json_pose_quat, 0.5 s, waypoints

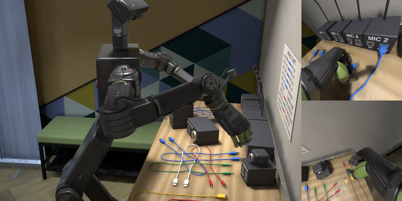R 418 -393 289, 29 46 -84, 60 -77 -22, 19, tips 15 30 124, 21 64 125, 4 64 125, -12 65 122, -27 67 109. L 585 344 7, 19 -27 -94, -84 -54 -1, 16, tips 17 -25 107, 17 -69 108, 7 -44 74, -10 -40 66, -21 -40 59. Base. Camera 75 -1408 794, 5 94 -35, 100 -5 0
{"right": {"position": [0.418, -0.393, 0.289], "rotation": [0.183, -0.917, -0.282, -0.213], "gripper": 0.019, "thumb": [0.015, 0.030, 0.124], "index": [0.021, 0.064, 0.125], "middle": [0.004, 0.064, 0.125], "ring": [-0.012, 0.065, 0.122], "little": [-0.027, 0.067, 0.109]}, "left": {"position": [0.585, 0.344, 0.007], "rotation": [0.075, 0.866, -0.472, 0.149], "gripper": 0.016, "thumb": [0.017, -0.025, 0.107], "index": [0.017, -0.069, 0.108], "middle": [0.007, -0.044, 0.074], "ring": [-0.010, -0.040, 0.066], "little": [-0.021, -0.040, 0.059]}, "base": [0.000, 0.000, 0.000]}

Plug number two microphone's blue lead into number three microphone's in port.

{"right": {"position": [0.417, -0.393, 0.290], "gripper": 0.020, "thumb": [0.015, 0.030, 0.125], "little": [-0.028, 0.067, 0.109]}, "left": {"position": [0.585, 0.344, -0.006], "rotation": [0.073, 0.866, -0.471, 0.150], "index": [0.017, -0.068, 0.108], "ring": [-0.010, -0.041, 0.066], "little": [-0.022, -0.040, 0.059]}}
